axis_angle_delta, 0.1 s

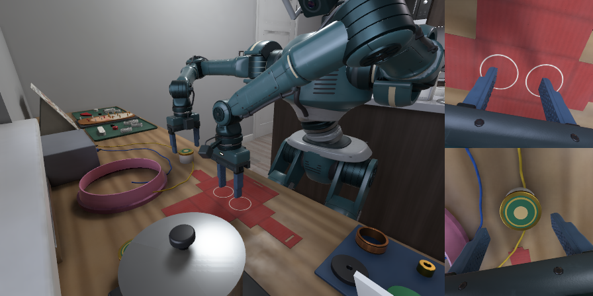R 349 -325 847, 0 0 -100, -100 3 0, 85. L 396 -35 821, 2 2 -100, -9 -100 -2, 58. Base. Camera 744 344 1147, -60 -70 -38, -75 66 -3

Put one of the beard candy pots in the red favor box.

right position: 0.0 0.0 0.0
left position: 0.0 0.0 0.0; rotation: 0.80 0.54 0.25 0.1; gripper: 6.2
base: 0.0 0.0 0.0
